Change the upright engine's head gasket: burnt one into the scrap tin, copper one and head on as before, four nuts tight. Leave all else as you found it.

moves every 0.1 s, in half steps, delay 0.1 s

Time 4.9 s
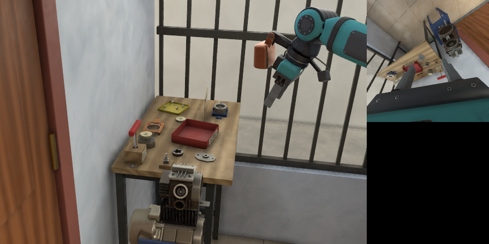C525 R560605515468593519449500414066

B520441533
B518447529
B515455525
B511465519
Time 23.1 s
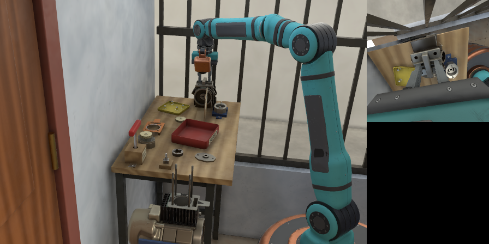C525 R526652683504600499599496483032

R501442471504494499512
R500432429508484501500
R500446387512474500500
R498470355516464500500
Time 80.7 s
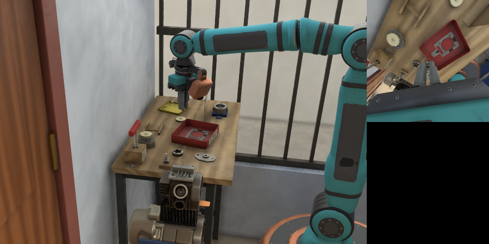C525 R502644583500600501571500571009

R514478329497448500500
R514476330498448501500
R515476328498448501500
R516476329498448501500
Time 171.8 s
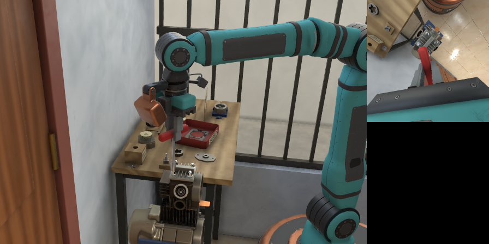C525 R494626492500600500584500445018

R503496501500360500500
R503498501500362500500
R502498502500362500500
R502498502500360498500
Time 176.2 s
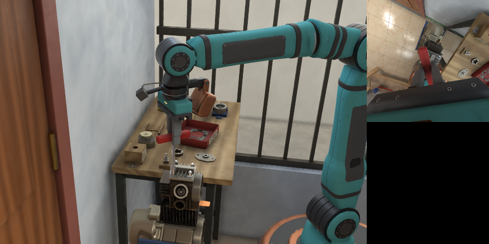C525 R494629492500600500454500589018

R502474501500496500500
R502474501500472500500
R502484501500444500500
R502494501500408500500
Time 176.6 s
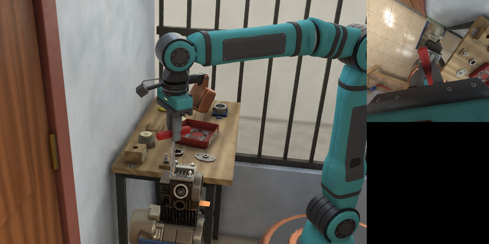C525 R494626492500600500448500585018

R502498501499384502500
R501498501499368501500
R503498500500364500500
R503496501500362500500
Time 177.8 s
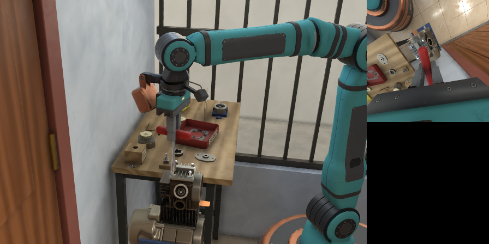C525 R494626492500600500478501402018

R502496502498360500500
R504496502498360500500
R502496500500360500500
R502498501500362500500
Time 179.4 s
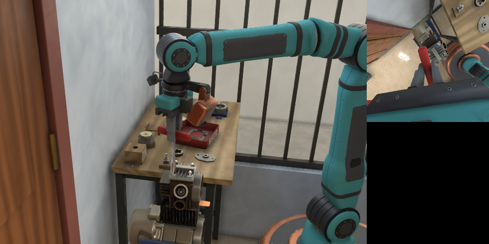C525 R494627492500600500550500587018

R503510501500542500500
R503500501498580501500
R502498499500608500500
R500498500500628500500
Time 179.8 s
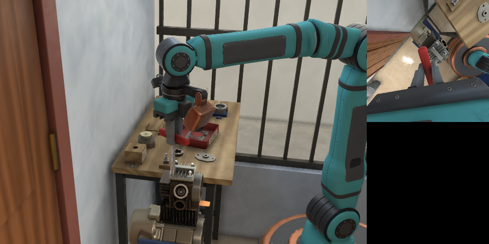C525 R494629492500600500577500564018

R502498501500636500500
R502498501499638502500
R502498501499638502500
R502498500500640502500
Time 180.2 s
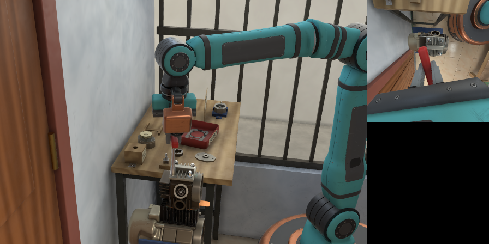C525 R494629492500600500600500491018

R502498502500640500500
R502498501498640501500
R501498502498640501500
R501498502500640500500
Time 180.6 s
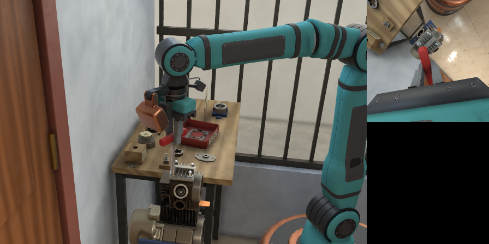C525 R494629492500600500562500422018

R502498501500640500500
R502498501500640500500
R504498501500638500500
R504498500500638500500
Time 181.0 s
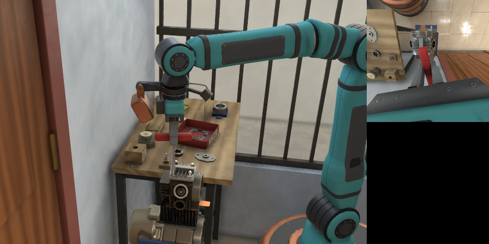C525 R494629492500600500496500400018

R502498502500640500500
R503498501500640500500
R503498501499640498500
R503498500499640499500
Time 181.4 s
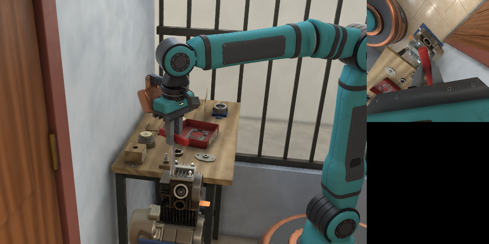C525 R494629492500600500426500433018

R503498500500640500500
R503498499500640500500
R502498500500640500500
R502498500498638500500
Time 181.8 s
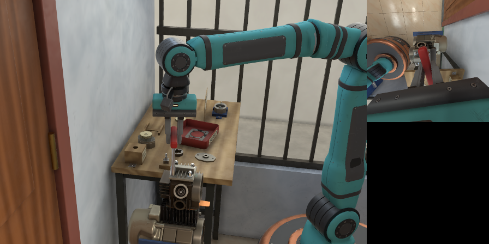C525 R494629492500600501400500508018

R502498500498638500500
R503498501498626501500
R503498501498606501500
R501498501497574500500
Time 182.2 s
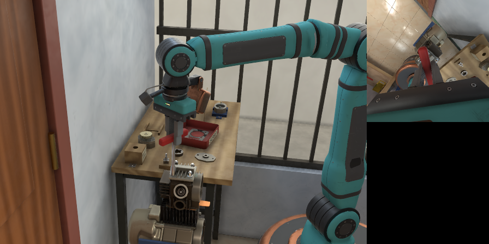C525 R494629492500600501434500575018

R502498501498540499500
hold
R503496499500504500500
hold
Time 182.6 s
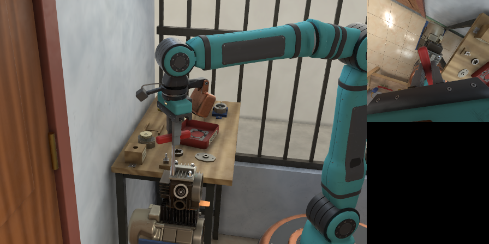C525 R494629492500600500454500589018

hold
R502484501
R502474501498496499500
R502474501498474499500
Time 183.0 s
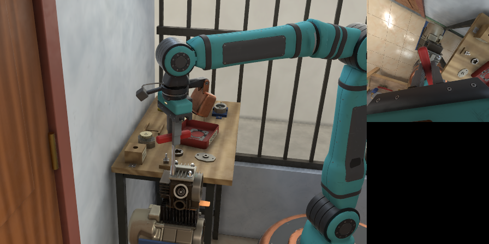C525 R494627492500600500454500589018

R502484501499444502500
R502492501499408502500
R502496501499384502500
R501498501500368500500
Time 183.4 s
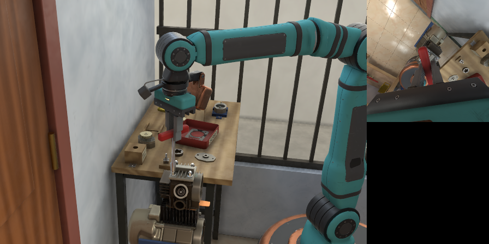C525 R494626492500600499421500561018

R501498502500362500500
R503498501501360502500
R502496501501362502500
R502496502500362502500
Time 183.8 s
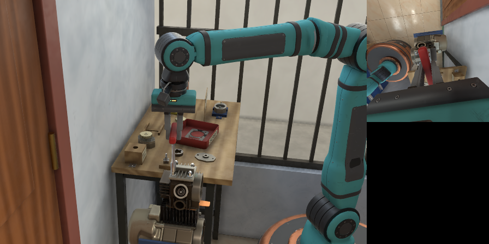C525 R494626492500600500401500486018

R502496502500362500500
R502498501500360500500
R502498501500360500500
R503498500499360501500
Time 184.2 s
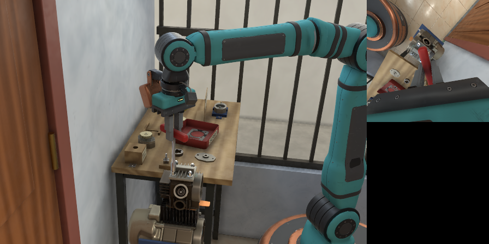C525 R494626492501600500433501425018

R503498500498360501500
R502498499500360500500
R502498502500360500500
R502498500500360500500
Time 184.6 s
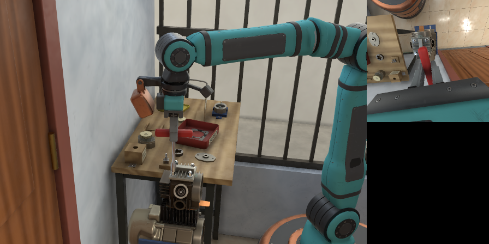C525 R494626492500600500508500400018

R502496502500360500500
R502496501499360502500
R502496501500360500500
R503498500500360500500
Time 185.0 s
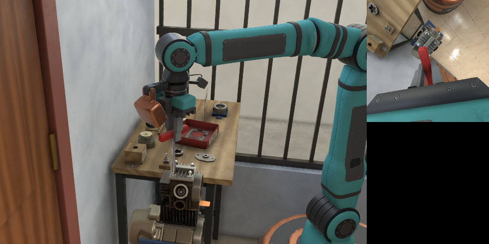C525 R494626492500600500578501437018

R503498501500360500500
R503498501500360500500
R502498502500360498500
R502498502500360498500
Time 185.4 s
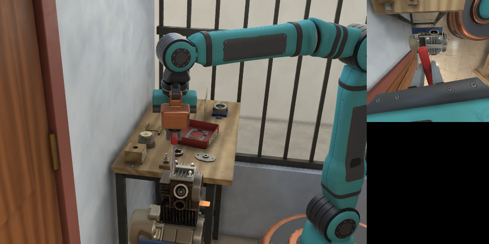C525 R494626492499600500597501523018

R501498502500362500500
R502496501500380500500
R503496502500406500500
R503506500500442500500
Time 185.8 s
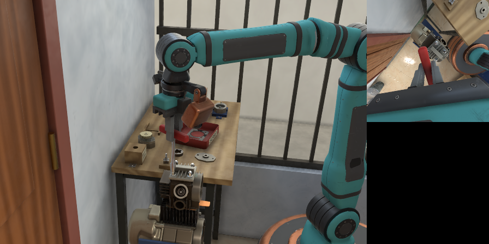C525 R494626492500600500563500577018

R501516502
R503518501500508500500
R503512501500540500500
R503502501500576500500
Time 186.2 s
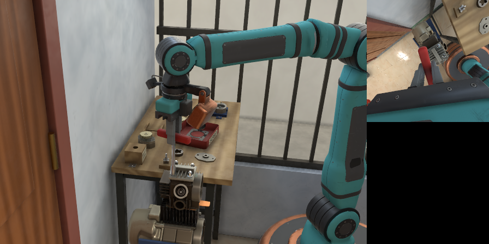C525 R494629492500600500552500586018

R503496501500606500500
R501496502500626500500
R502496501500636500500
R502496501500638500500
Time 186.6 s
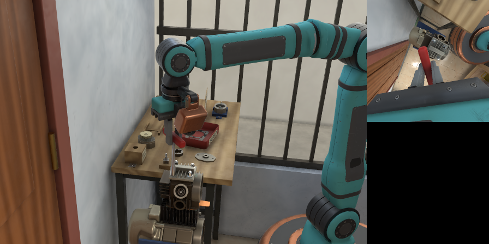C525 R494629492500600500595500532018

R502496501500638500500
R502496502500638500500
R502496502500638500500
R502496501500640500500
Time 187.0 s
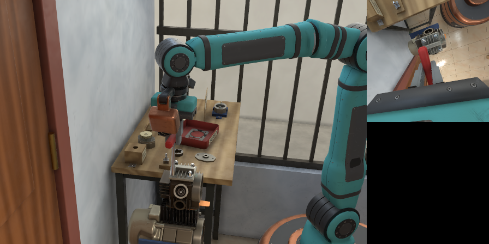C525 R494629492500600500593500464018

R503496501500640500500
R503496500500640500500
R502496501500638500500
R504496502500638500500
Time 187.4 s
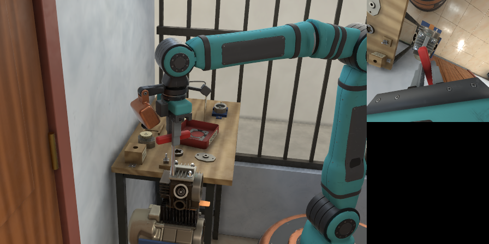C525 R494629492500600500529500404018

R504496501500638500500
R504496500500638500500
R502496502500638500500
R503496501499640498500
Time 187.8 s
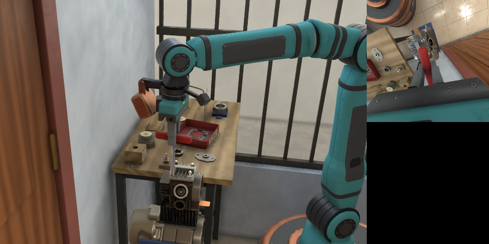C525 R494629492500600500461500408018

R503496501499640498500
R503496500499640498500
R503496500500638500500
R503496499498636499500
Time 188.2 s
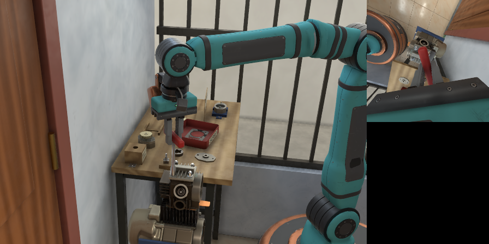C525 R494629492500600500406500465018

R502496501498620499500
R502496500498600500500
R502496500498566500500
hold
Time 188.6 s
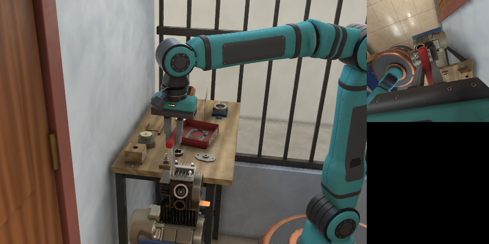C525 R494629492500600500404500529018

hold
hold
hold
R503498501500490500500
R503496503500478500500
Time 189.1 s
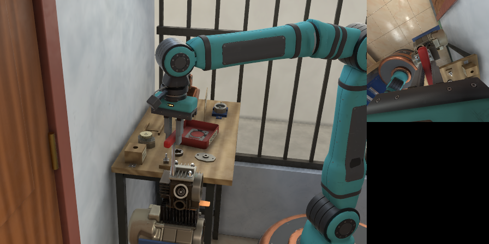C525 R494629492500600500407500537018

R503482503500476500500
R503466503500480500500
R505462503500468500500
R507470502500442500500
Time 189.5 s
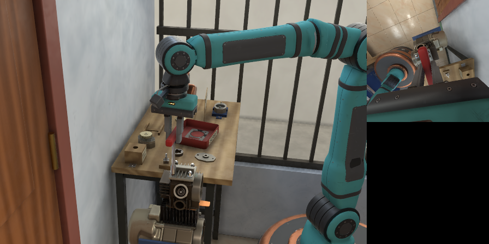C525 R494626492500600500403500526018

R508484500500408500500
R512490498500382500500
R516496498500366500500
R521496497500360500500
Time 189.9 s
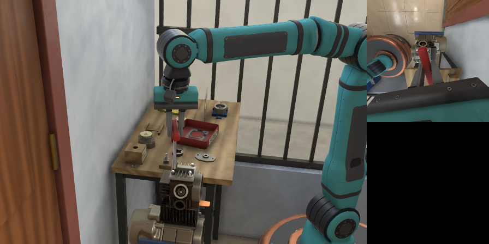C525 R495624492500600500401500483018

R523498496500356500500
R525496495500354500500
R525498494500354500500
R527496494498354501500
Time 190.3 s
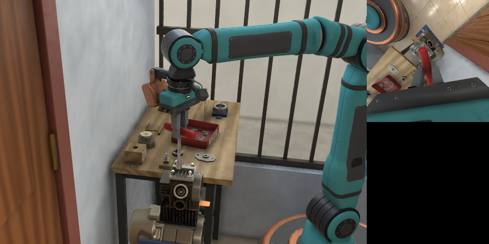C525 R499624491500600501445501416018

R528496496498354501500
R528496496498354500500
R524498495500352500500
R520498495500352500500
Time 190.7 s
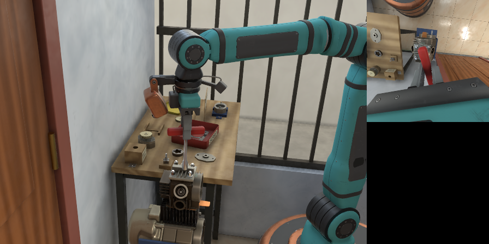C525 R503624490500600500526500404018

R517498498500354500500
R514496499500356500500
R510498500500358500500
R507498501500360500500
